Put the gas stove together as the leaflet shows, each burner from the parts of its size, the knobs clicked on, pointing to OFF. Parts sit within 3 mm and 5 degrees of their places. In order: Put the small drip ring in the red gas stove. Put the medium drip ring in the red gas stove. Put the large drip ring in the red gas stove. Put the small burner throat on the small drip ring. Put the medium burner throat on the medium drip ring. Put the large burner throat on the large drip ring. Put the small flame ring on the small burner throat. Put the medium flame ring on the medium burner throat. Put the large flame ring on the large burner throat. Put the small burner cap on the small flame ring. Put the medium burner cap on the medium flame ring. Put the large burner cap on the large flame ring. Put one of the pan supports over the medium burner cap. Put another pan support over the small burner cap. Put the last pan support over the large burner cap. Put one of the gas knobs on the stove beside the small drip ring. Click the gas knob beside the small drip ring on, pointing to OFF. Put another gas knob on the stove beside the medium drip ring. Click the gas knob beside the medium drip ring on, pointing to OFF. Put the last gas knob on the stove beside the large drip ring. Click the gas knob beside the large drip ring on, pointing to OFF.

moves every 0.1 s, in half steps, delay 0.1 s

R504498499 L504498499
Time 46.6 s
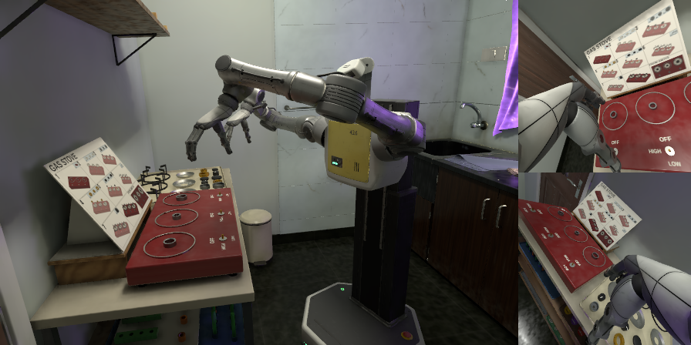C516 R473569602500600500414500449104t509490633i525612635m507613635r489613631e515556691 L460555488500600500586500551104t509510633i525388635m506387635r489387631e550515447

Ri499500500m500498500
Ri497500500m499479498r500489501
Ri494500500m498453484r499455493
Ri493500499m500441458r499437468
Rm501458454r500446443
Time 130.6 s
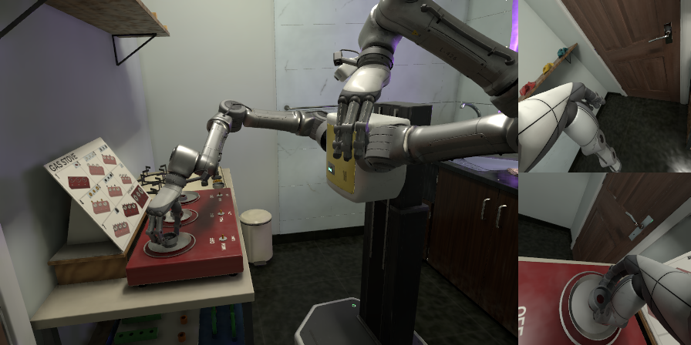C516 R429608458500600500446500416043t514520634i525579635m507580635r489546560e472534561 L542533396500600500553500585104t509510633i525388635m506387635r489387631e625525386

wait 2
Rt502512498i499494499m500495498
Rt500504500i500498500m500498500
R502496503t500499500i500501500m500501500
hold
Ri500501500m500501500
Rt500499500i500501500m500501500
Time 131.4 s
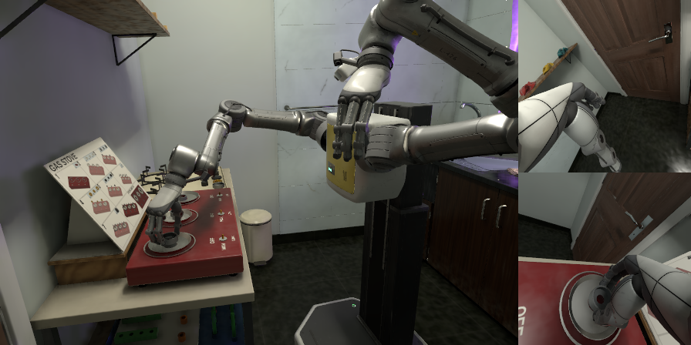C516 R429608458500600500446500416047t513518634i526581635m507581636r489546560e472534561 L542533396500600500553500585104t509510633i525388635m506387635r489387631e625525386

Rt500497500i500503500m500503500
Rt499493500i500507500m500507500r500499503
Rt499492500i500510500m500509500r500498506
Rm500508500r500497507
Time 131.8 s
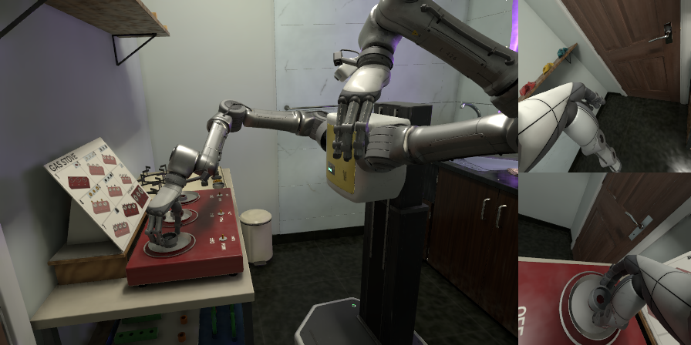C516 R429608458500600500446500416059t512512634i526587636m507588636r489545563e472534561 L542533396500600500553500585104t509510633i525388635m506387635r489387631e625525386

Ri500505500r500498507
hold
R502494503r500500503
R502474503
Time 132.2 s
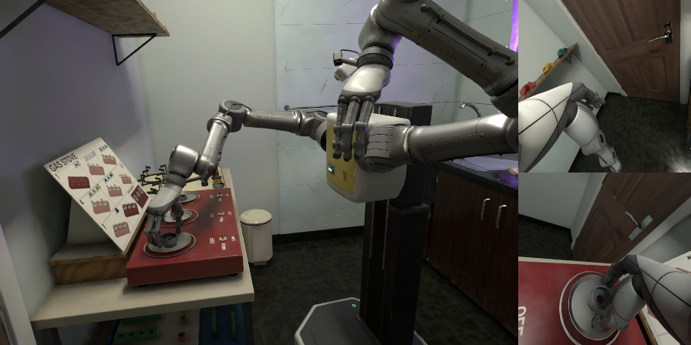C516 R429608458500600500446500416066t512509634i526592636m507592636r489543570e472534561 L542533396500600500553500585104t509510633i525388635m506387635r489387631e625525386

R502452509r500500501
R504442536e503460530
R509446570e499454563
R509462600e498458591
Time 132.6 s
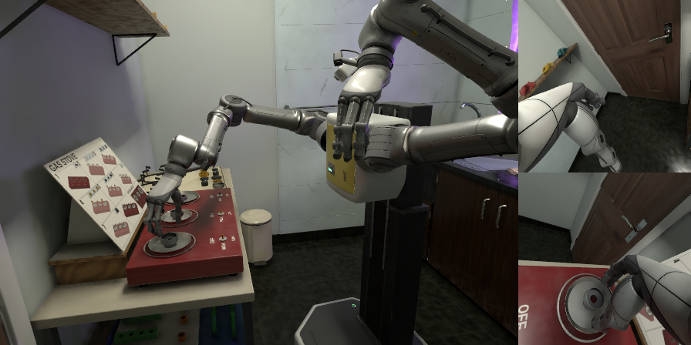C516 R430597466499600500446499416067t512509634i526592636m507592636r489543571e472526568 L542533396500600500553500585104t509510633i525388635m506387635r489387631e625525386

R509480617
R510494624502498499500
R511502623
R513504622e513492605
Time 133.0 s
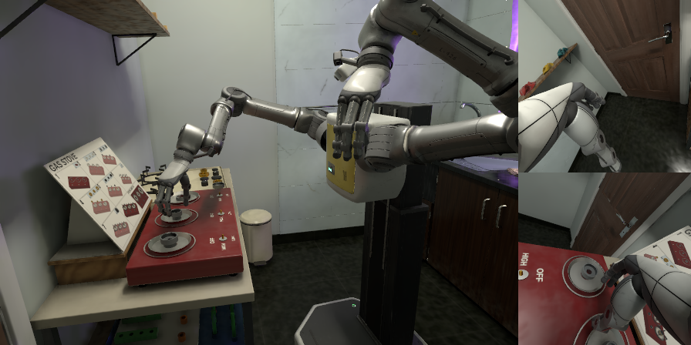C516 R432596491499600500447499415067t512509634i526592636m507592636r489543571e472522591 L542533396500600500553500585104t509510633i525388635m506387635r489387631e625525386

R513506622e520492605
R511508623500498497500e524496604
R511510623e529500600
R511510623502498499500e535500598
